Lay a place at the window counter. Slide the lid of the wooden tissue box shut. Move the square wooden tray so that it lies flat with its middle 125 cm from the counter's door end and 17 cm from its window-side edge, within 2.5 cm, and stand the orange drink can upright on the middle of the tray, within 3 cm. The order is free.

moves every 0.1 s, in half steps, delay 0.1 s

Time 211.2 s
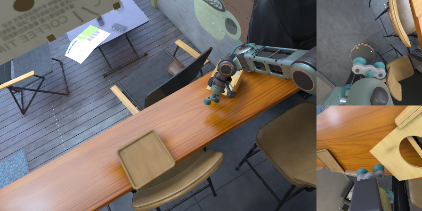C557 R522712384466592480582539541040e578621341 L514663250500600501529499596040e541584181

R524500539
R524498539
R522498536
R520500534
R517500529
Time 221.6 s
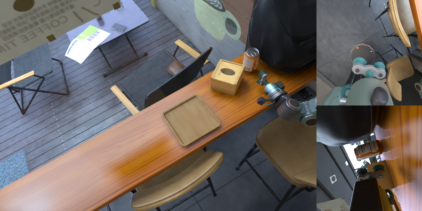C557 R579716412471503596495600495040e650672356 L514663249500600501529499596040e541585181

R496506522e511554484
R495502507
hold
R500498500
hold
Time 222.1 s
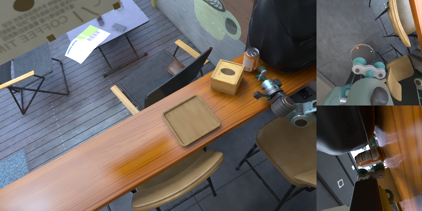C557 R578718416474500597490599497000e652680354 L514663249500600501529499596040e541584181

hold
hold
hold
R490502521
R484506542
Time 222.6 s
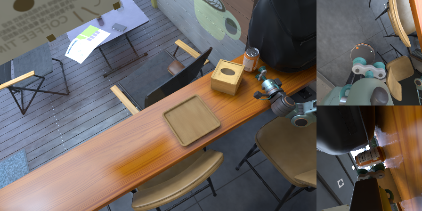C557 R578717416474500597490600497000e652679354 L514663249500600501529499596040e541584181

R484506546
R486504542
R492500533
R496498522
R496498509
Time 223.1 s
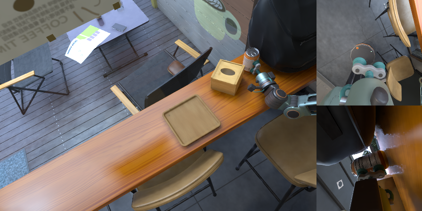C557 R574719428474500597490600498000e649684353 L514663249500600501529499596040e541584181

R497496504
R500484502
R500470500
R500466498
R500470498
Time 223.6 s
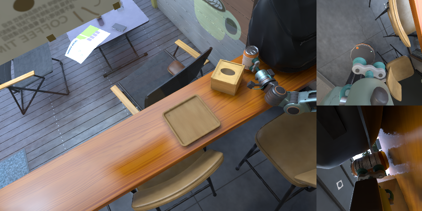C557 R574716429474501597490599497000e650680354 L514663250500600501529499596040e541584181

R500480498
R500492500
hold
hold
hold
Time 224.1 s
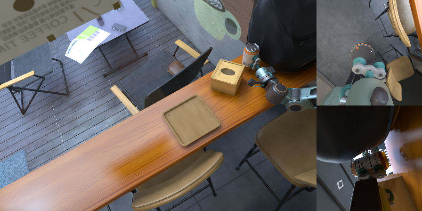C557 R574712429474501597490599497000e650675355 L514663249500600501529499596040e541584181

hold
R502496498
R502496498
hold
hold
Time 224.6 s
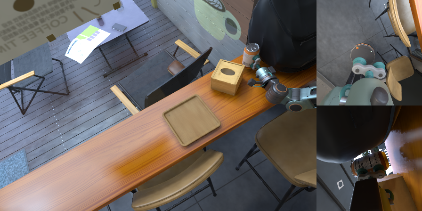C557 R574712429474501597490599497000e650675355 L514663249500600501529499596040e541584181

R503470494502500500500e513490498
R502444486e533494488
R504420480
R504400476502498500500
R490402464502490500500
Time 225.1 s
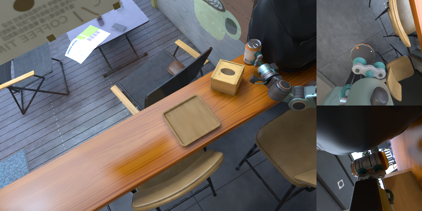C557 R574699426474501596491599496000e659677351 L514663249500600501529499596040e541584181

R470416450504482501500
R450448440504474501500
R433476433502468500500
R425492430502466500500
R419500429502466500500
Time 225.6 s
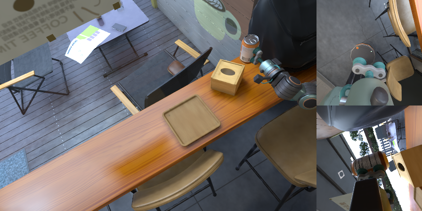C557 R562684410453500588492600495000e663678349 L514663249500600501529499596040e541584181

R419506431502466500500
R417510432502466500500
R416514436500466502500
R414520438500466500500
R413526442500468500500
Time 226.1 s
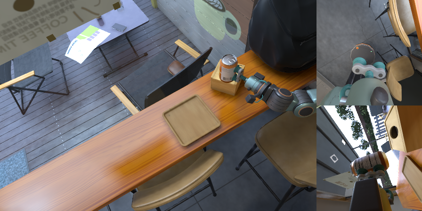C557 R542686393430500571493599493000e655671354 L514663249500600501529499596040e541584181

R414530448500470500500
R415532452502472500500
R415534450502474500500
R419538453500474500500
R425544456500476500500
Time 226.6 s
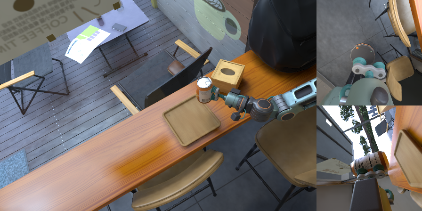C557 R519695379413500549495600491000e626651361 L514663249500600501529499596040e541584181

R445548468502484500500
R467552480502492500500
R482554489500496502500
R491552492
R496540497
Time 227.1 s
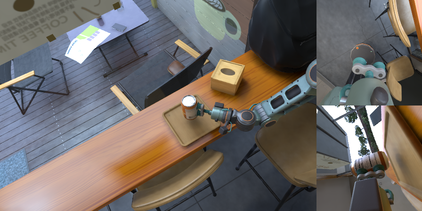C557 R505710371407500536497599490000e602654359 L514663249500600501529499596040e541584181

R500526498
R502510498
hold
hold
R500500500
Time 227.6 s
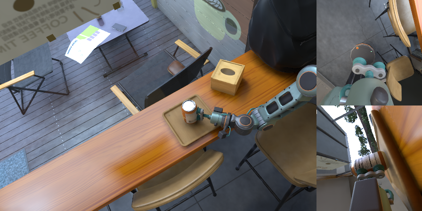C557 R505716371407500536496599490000e598659358 L514663249500600501529499596040e541584181

R500504500
hold
R500502500500500500530
hold
hold
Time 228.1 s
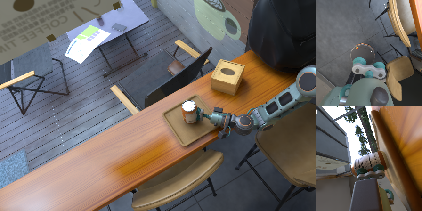C557 R505717371407500536496599490000e597659358 L514663249500600501529499596040e541584181

hold
hold
hold
hold
hold
hold
